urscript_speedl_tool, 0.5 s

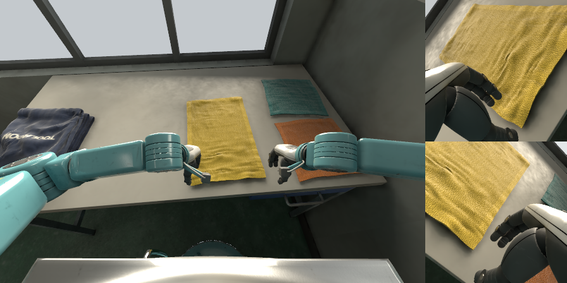R 204 483 221, -3 98 -22, -9 21 97, 50, tips 15 14 124, 21 79 126, 4 79 125. L -65 482 217, -4 98 -21, -21 -21 -95, 50, tips 15 -14 125, 21 -80 126, 4 -79 126. Base. Head 0 55. Camera 1305, 0 82 57, 100 0 0

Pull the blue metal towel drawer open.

speedl(in_tool([0.000, 0.000, 0.000, 0.00, 0.00, 0.00]), a=5) # right
rq_move(121) # right
set_thumb([0.000, 0.000, 0.000]) # right
set_index([0.000, 0.000, 0.000]) # right
set_middle([0.000, 0.000, 0.000]) # right
speedl(in_tool([0.000, 0.000, 0.000, 0.00, 0.00, 0.00]), a=5) # left
rq_move(122) # left
set_thumb([0.000, 0.000, 0.000]) # left
set_index([0.000, 0.000, 0.000]) # left
set_middle([0.000, 0.000, 0.000]) # left
set_base([-0.082, 0.044, -0.163])
set_head([0.00, 0.00])
